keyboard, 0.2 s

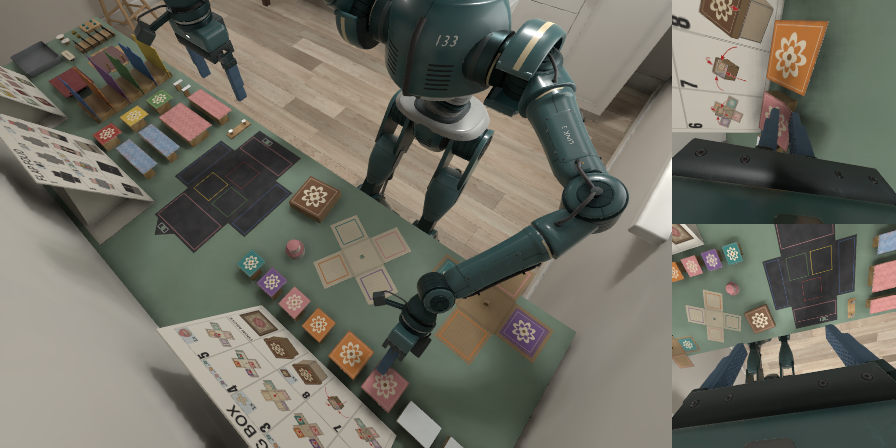R -267 423 583, 0 100 0, -74 0 67, 110. L 44 775 89, -46 72 -52, 48 69 54, 15. Base. Camera 1643, -7 87 49, 100 8 0

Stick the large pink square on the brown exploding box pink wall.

L> r1 x1
